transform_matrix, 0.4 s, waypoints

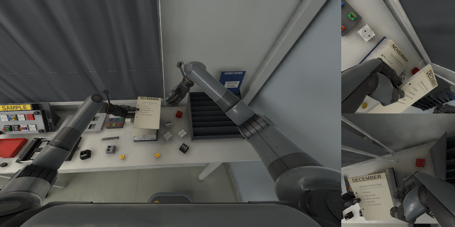R 602 13 269, -50 77 -39, 45 -15 -88, 19, tips 16 29 124, 25 64 125, 6 65 125, -14 64 121. L 588 203 198, 3 -100 0, -31 -1 95, 0, tips 16 -38 123, 24 -54 124, 6 -54 124, -13 -53 120. Base. Head 0 50. Camera 127 0 722, 64 0 -77, 0 -100 0
right matrix: 0.737 0.454 -0.500 0.602 0.618 -0.154 0.771 0.013 0.273 -0.877 -0.395 0.269; gripper: 0.019; thumb: 0.016 0.029 0.124; index: 0.025 0.064 0.125; middle: 0.006 0.065 0.125; ring: -0.014 0.064 0.121
left matrix: 0.951 -0.307 0.028 0.588 0.028 -0.007 -1.000 0.203 0.308 0.952 0.002 0.198; gripper: 0.000; thumb: 0.016 -0.038 0.123; index: 0.024 -0.054 0.124; middle: 0.006 -0.054 0.124; ring: -0.013 -0.053 0.120
base: 0.000 0.000 0.000
head: -0.002 0.880

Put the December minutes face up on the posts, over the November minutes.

right matrix: 0.882 0.252 -0.398 0.597 0.440 -0.140 0.887 0.030 0.168 -0.958 -0.234 0.228; thumb: 0.017 0.029 0.124
left matrix: 0.991 -0.112 0.077 0.593 0.083 0.048 -0.995 0.238 0.107 0.993 0.057 0.163; thumb: 0.022 -0.071 0.107; index: 0.023 -0.037 0.116; middle: 0.006 -0.043 0.119; ring: -0.013 -0.050 0.120
